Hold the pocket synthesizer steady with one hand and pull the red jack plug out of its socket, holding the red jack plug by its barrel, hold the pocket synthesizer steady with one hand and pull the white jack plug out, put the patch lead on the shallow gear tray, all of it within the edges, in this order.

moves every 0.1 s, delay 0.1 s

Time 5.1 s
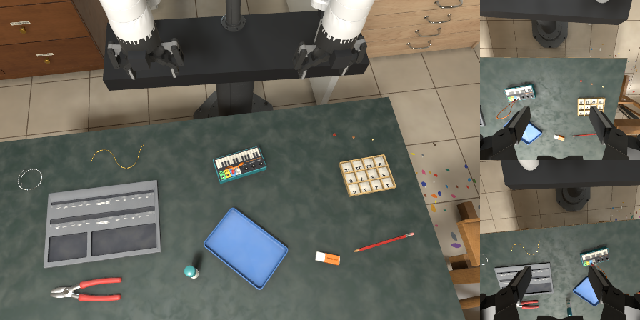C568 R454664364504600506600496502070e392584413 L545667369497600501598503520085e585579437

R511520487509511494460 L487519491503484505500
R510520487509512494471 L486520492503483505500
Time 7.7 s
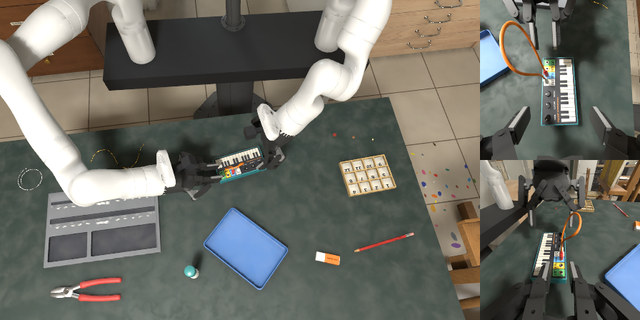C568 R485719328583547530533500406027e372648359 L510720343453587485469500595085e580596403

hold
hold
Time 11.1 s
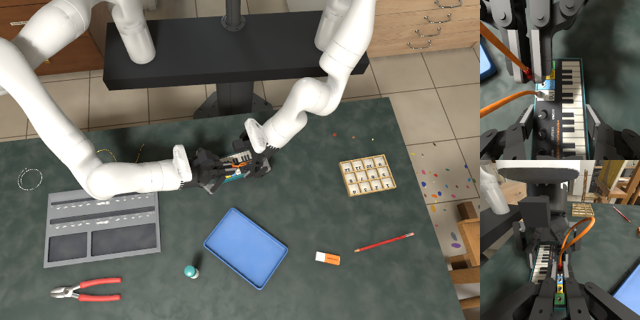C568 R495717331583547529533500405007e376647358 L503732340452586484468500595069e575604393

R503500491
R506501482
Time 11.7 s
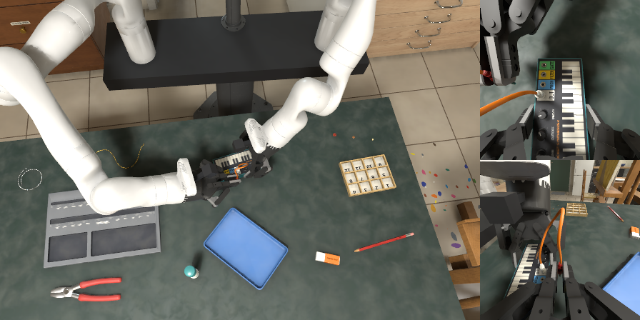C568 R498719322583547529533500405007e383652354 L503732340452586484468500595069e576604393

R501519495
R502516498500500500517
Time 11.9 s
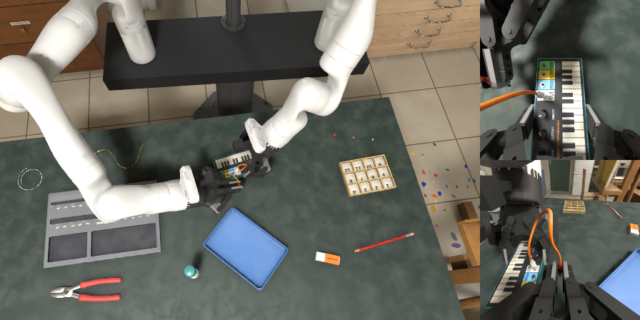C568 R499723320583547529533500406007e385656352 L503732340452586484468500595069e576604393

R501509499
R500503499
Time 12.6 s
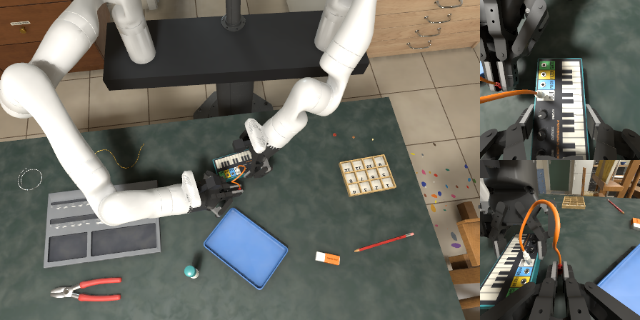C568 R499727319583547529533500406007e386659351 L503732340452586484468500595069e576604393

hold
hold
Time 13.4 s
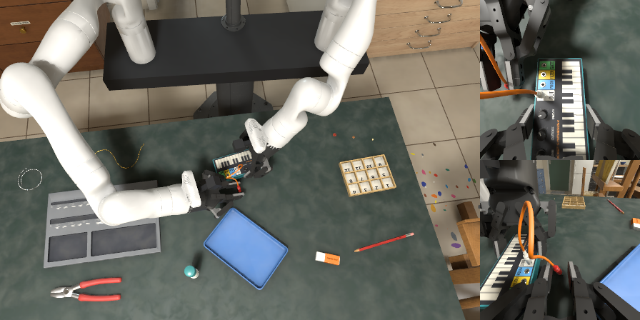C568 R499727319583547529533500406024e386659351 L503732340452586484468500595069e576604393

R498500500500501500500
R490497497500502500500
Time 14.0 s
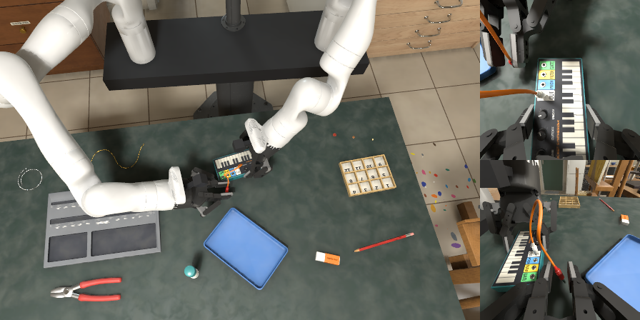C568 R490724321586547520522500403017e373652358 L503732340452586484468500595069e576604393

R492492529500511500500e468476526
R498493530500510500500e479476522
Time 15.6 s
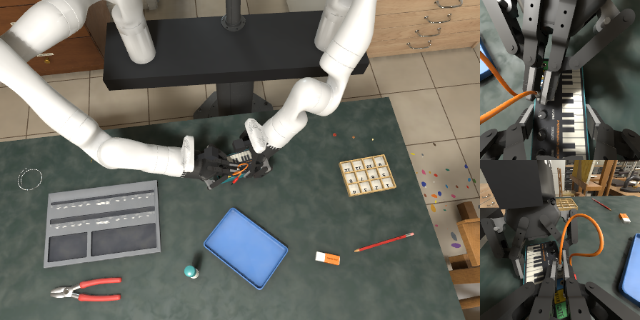C568 R498725333588547506507500400008e369646361 L503732340452586484468500595069e576604393

hold
hold
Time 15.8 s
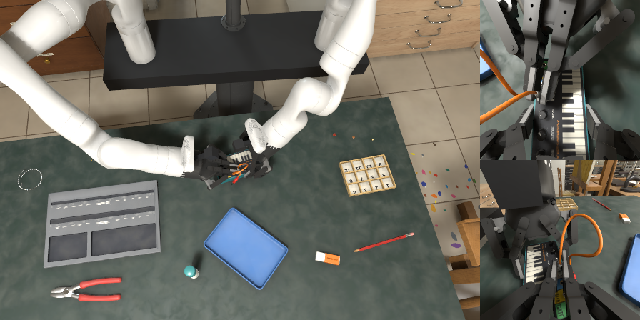C568 R498725333588547506507500400007e369646361 L503732340452586484468500595069e576604393

R500499500
R500498500
R500495500
R500492500
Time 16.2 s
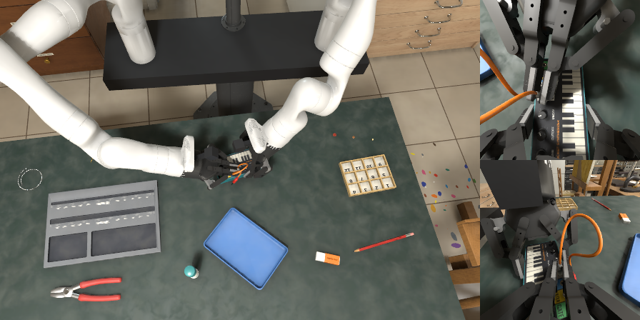C568 R498725333588547506507500400007e369646361 L503732340452586484468500595069e576604393

R500489500
R500488500
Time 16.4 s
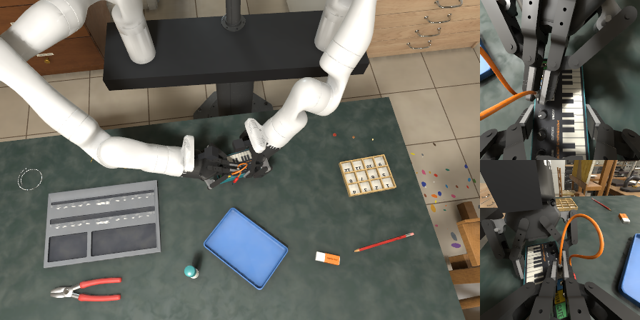C568 R498724333588548506507500400007e370645362 L503732340452586484468500595069e576604393

R499489500
R499489500
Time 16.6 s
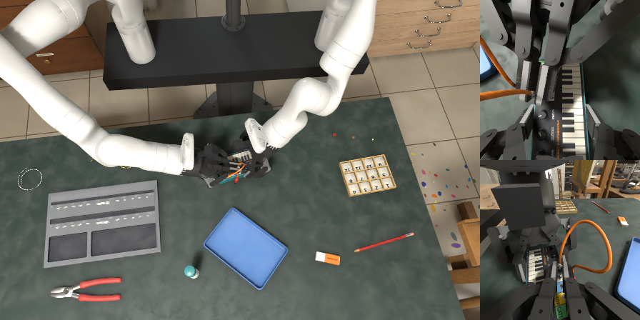C568 R498720333588547506507500400007e369642363 L503732340452586484468500595069e576604393

R500491500
R500497500
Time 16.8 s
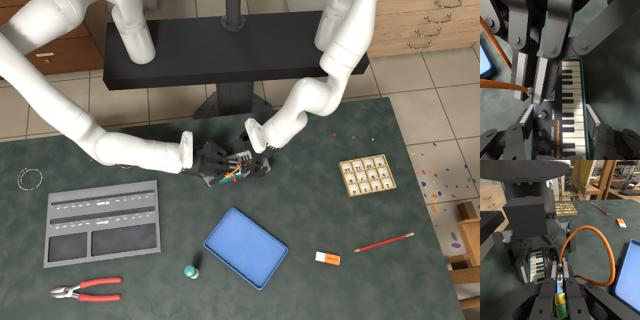C568 R498717333588547506507500400007e370640364 L503732340452586484468500595069e576604393

hold
hold
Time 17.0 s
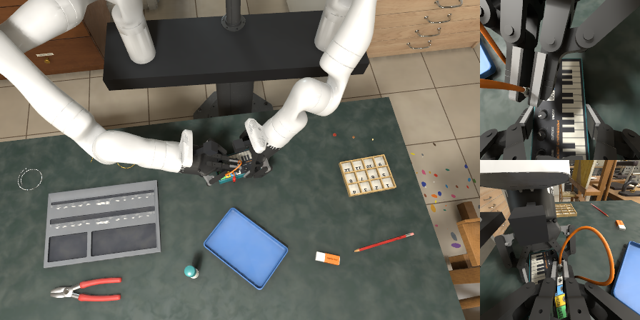C568 R498717333588547506507500400007e370640364 L503732340452586484468500595069e576604393

hold
hold
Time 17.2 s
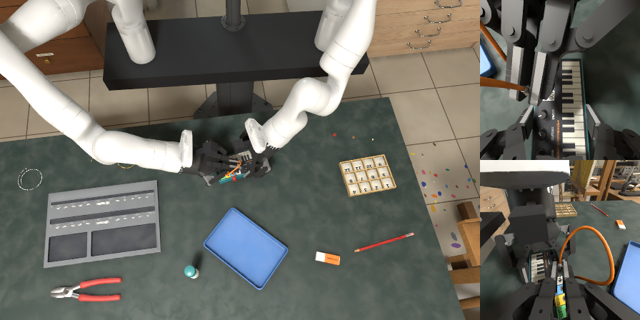C568 R498717333588547506507500400007e369640364 L503732340452586484468500595069e576604393

hold
hold
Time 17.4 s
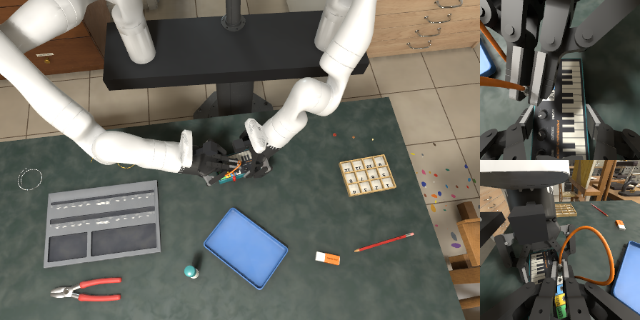C568 R498717333588547506507500400007e369640364 L503732340452586484468500595069e576604393

hold
hold
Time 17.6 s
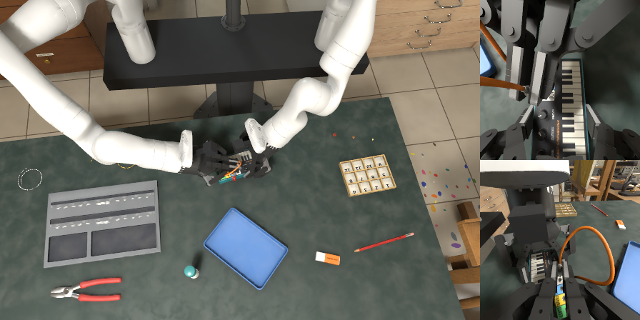C568 R498717333588547506507500400007e369640364 L503732340452586484468500595069e576604393

R498495495500501500500 L501503501500500499516
R495489491500502501500 L500501501
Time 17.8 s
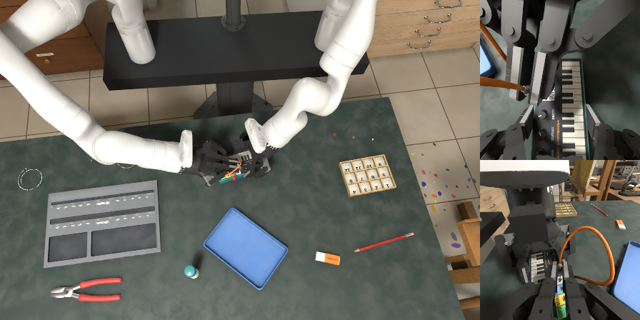C568 R498717333588547506507500400007e369640364 L503732340452586484468500595069e576604393

R491484487500503501500 L500500501
R490482486501503501500
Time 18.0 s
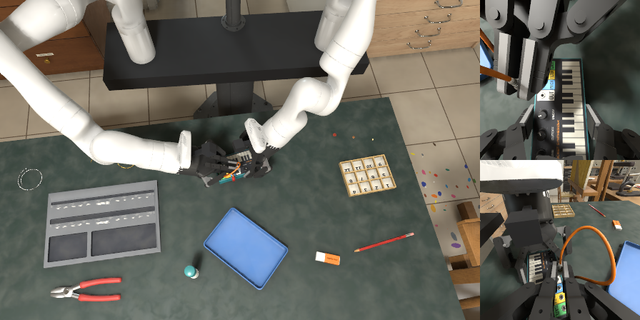C568 R497715331588548504505500400007e369638365 L503732340452586484468500595070e576604393

R489481483500503502500 L500499499500500500500
R490481484500503502500
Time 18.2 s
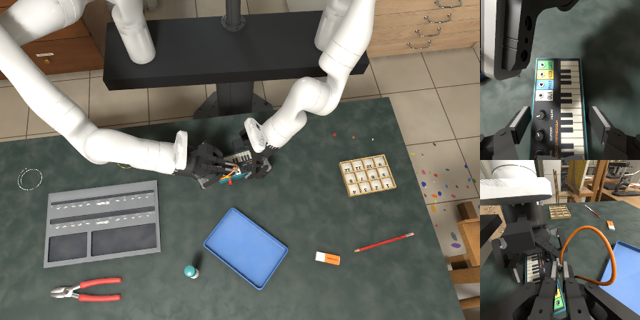C568 R495711328588548502503500400007e369634367 L503732341453587484468500595085e575604393

R491481484501505502500
R491482482501507502500 L501499500
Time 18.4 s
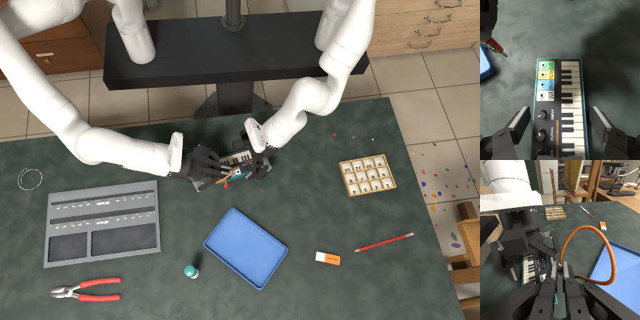C568 R492706323587550500499501400007e371628370 L503732340453587484468500595085e575604393

R494483480500509504500 L505491502
R496487479501512505500 L511481503
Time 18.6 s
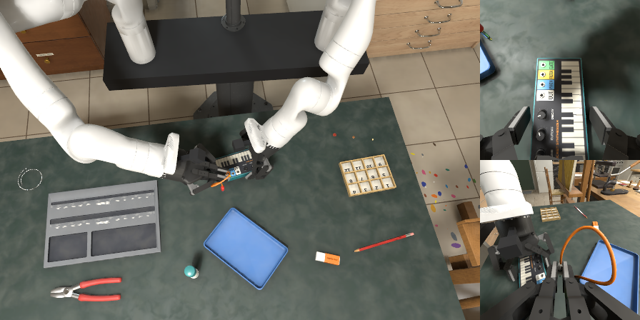C568 R490702319585552495493501400007e373623372 L504732341453587484468500595085e576603394

R499489480501515506500 L517473504e509480522
R501494480501517507500 L522469505
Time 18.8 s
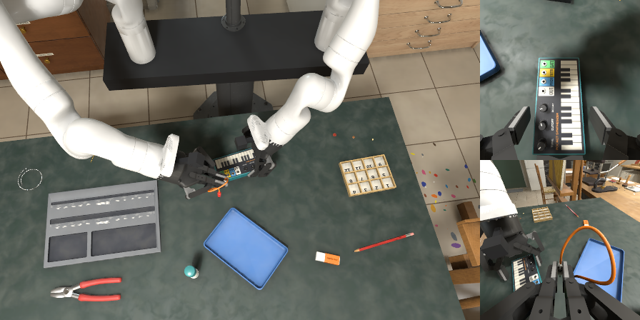C568 R490699314582555487483502401007e377616375 L506727342453587484468500595085e578599399

R503496482501517508500 L529467505
R504499483502517508500 L536470505
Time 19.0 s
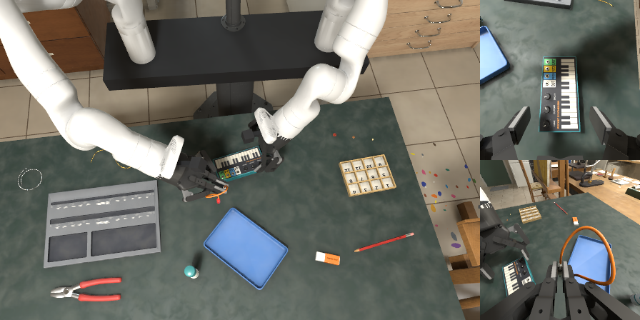C568 R490698309577560477471501404007e384609378 L512719343452586484468500595085e582594405

R504500484501518507500 L540473505
R505501485501518507500 L538475504
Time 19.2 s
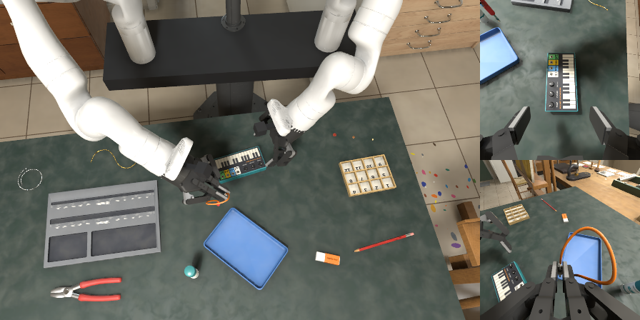C568 R491697307572563471462501408007e388606380 L518714344453587483468500595085e584592408

R505501486501517508500 L529480503
R505501487501515508500 L520487502
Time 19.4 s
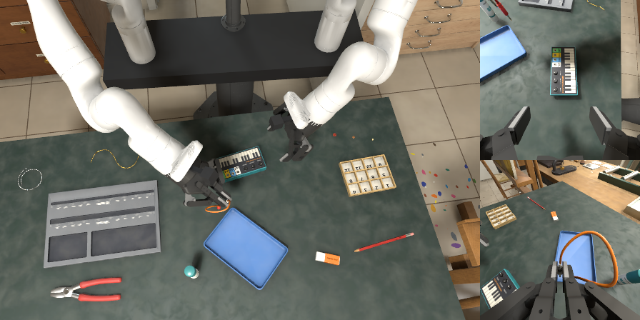C568 R492698302562568461447500415007e404598385 L528707346453586483468501595085e590588416

R504501487501515507500 L511494501
R503501488501514506500
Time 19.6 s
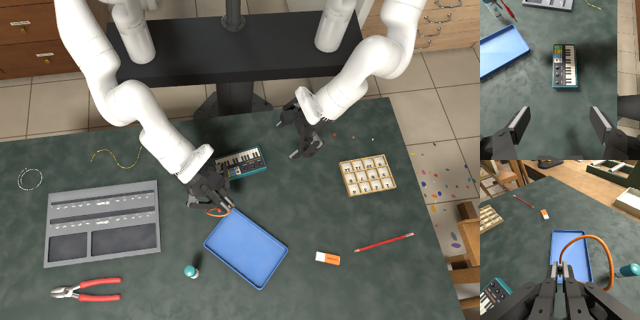C568 R493698300556571456440498420007e410596387 L531705346452586484468500595085e591587417

R504500489501513506500 L500500500
R503500491500511506500
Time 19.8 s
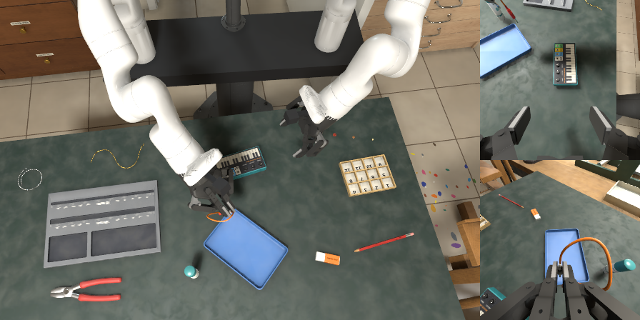C568 R494698297548573452432496427007e421594390 L532705346452586484468500595085e591587417

R503500494500508505500
hold
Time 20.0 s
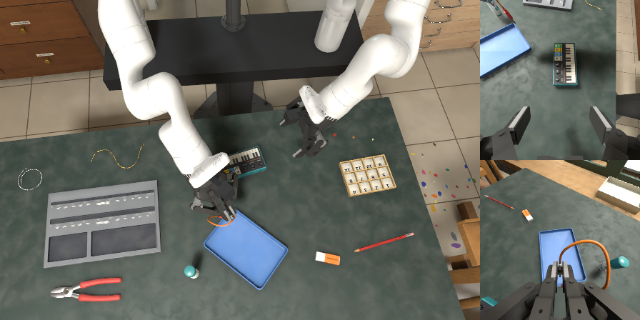C568 R495698295540575448425493434007e435593395 L533705346452587484468500595085e591587417

hold
hold
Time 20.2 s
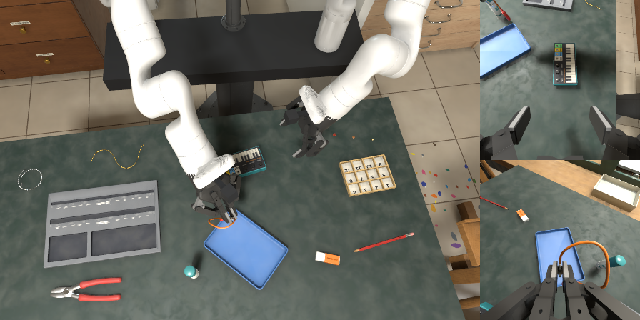C568 R495698294538576447424492435007e436593395 L532705346453587484468500595085e591587417

hold
hold
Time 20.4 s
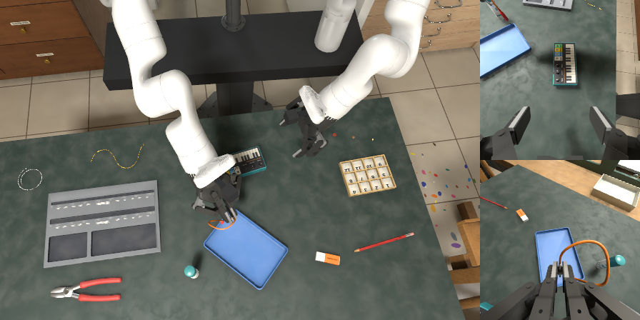C568 R495698295538576447424492435007e437593396 L532705346453587484468500595085e591587417

hold
hold
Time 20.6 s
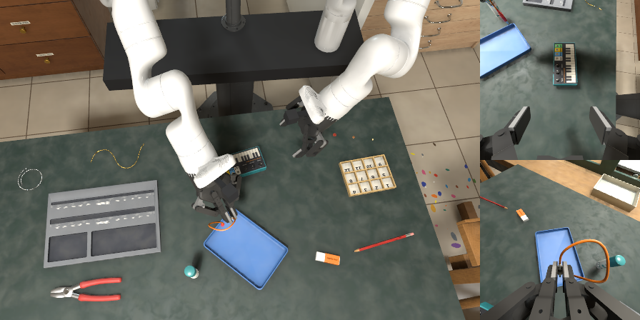C568 R495698295537576447424492435007e437593395 L532705346453587484468500595085e591587417

hold
hold
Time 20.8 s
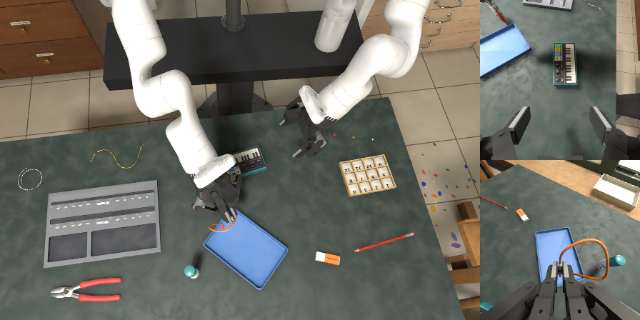C568 R495698295537576447424492435007e436593395 L532705346453587484468500595085e591587417

hold
hold
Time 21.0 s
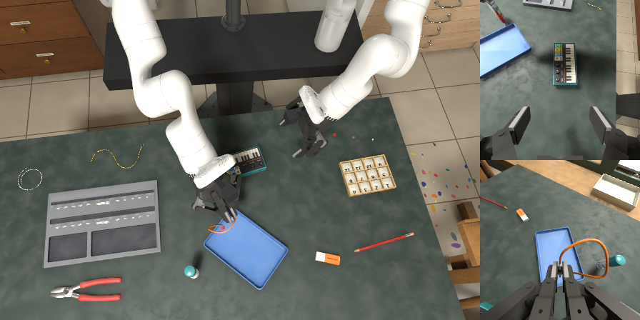C568 R495698295537576447424492435007e436593395 L532705346453587484468500595085e591587417

hold
hold
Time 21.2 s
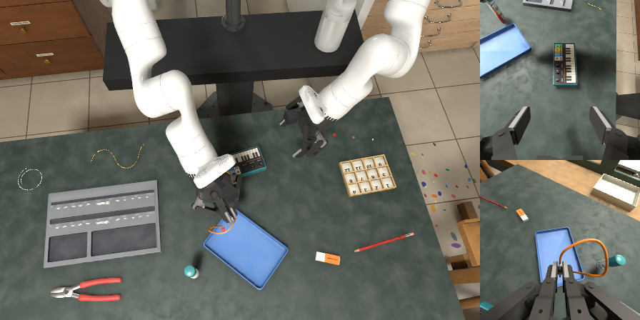C568 R495698295537576447424492435007e436593395 L532705346453587484468500595085e591587417

hold
hold
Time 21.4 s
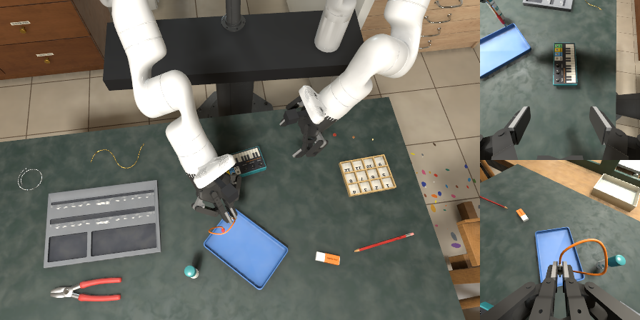C568 R495698295537576447424492435007e436593395 L532705346453587484468500595085e591587417

hold
hold
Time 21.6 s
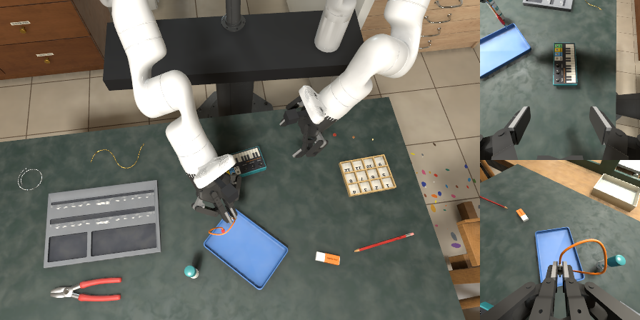C568 R495698295537576447424492435007e436593395 L532705346453587484468500595085e591587417

hold
hold
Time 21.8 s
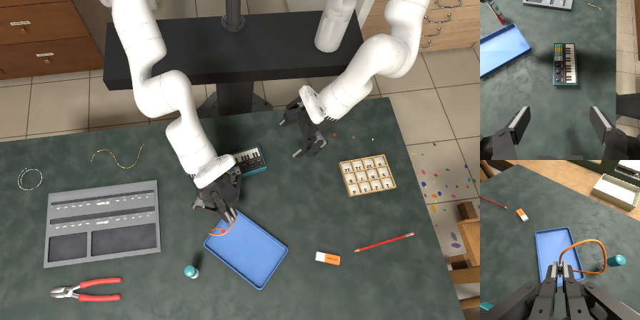C568 R495698295537576447424492435007e436593395 L532705346453587484468500595085e591587417

hold
hold
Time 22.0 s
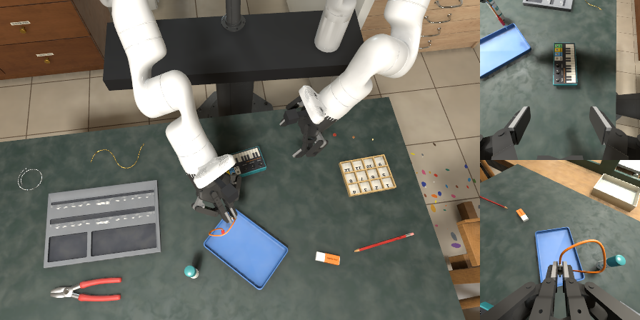C568 R495698295537576447424492435007e436593395 L532705346453587484468500595085e591587417

hold
hold
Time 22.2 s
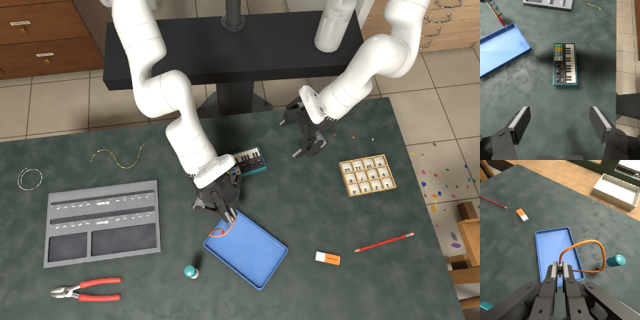C568 R495698295537576447424492435007e436593395 L532705346453587484468500595085e591587417

hold
hold
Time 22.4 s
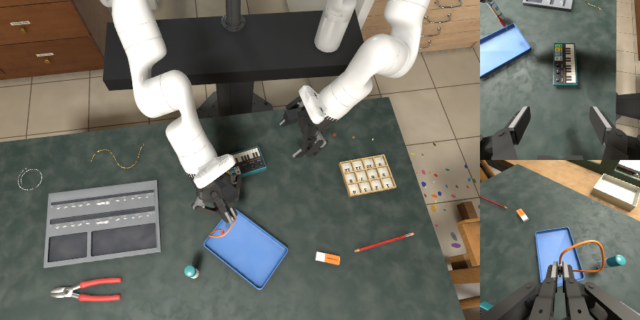C568 R495698295537576447424492435007e436593395 L532705346453587484468500595085e591587417

hold
hold
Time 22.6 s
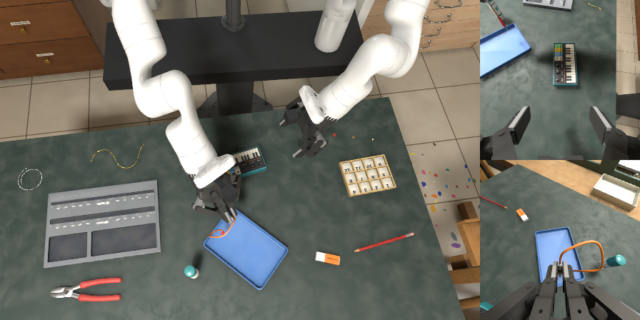C568 R495698295537576447424492435007e436593395 L532705346453587484468500595085e591587417

hold
hold
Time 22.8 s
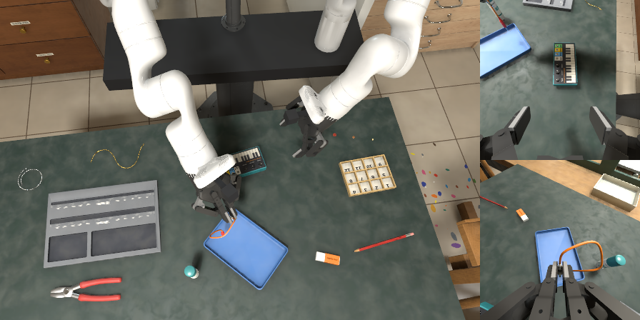C568 R495698295537576447424492435007e436593395 L532705346453587484468500595085e591587417

hold
hold
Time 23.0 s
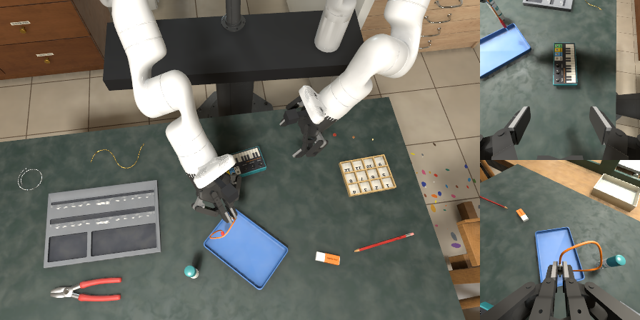C568 R495698295537576447424492435007e436593395 L532705346453587484468500595085e591587417

hold
hold
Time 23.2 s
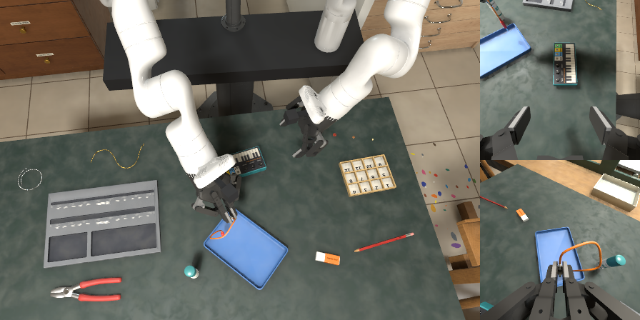C568 R495698295537576447424492435007e436593395 L532705346453587484468500595085e591587417

hold
hold
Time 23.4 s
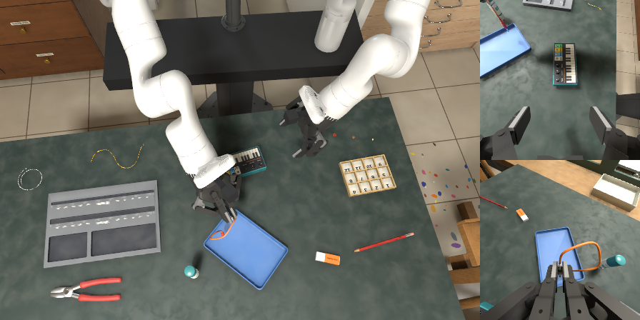C568 R495698295537576447424492435007e436593395 L532705346453587484468500595085e591587417

hold
hold
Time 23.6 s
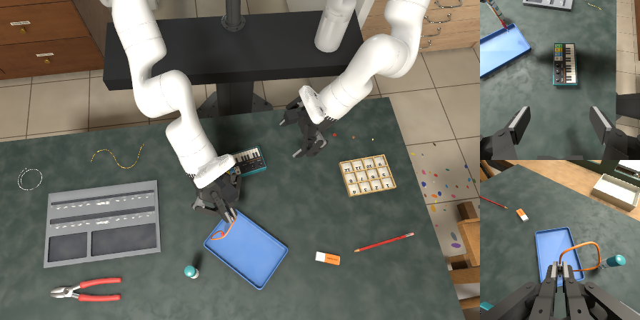C568 R495698295537576447424492435007e436593395 L532705346453587484468500595085e591587417

hold
hold
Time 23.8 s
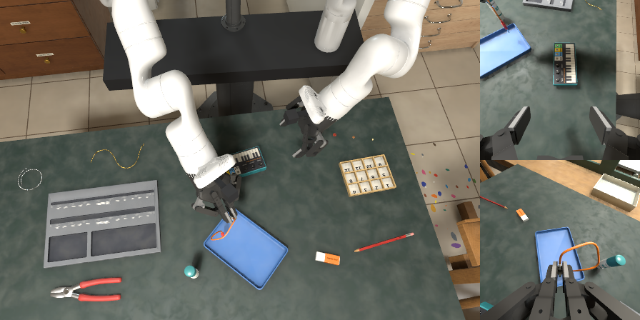C568 R495698295537576447424492435007e436593395 L532705346453587484468500595085e591587417

hold
hold
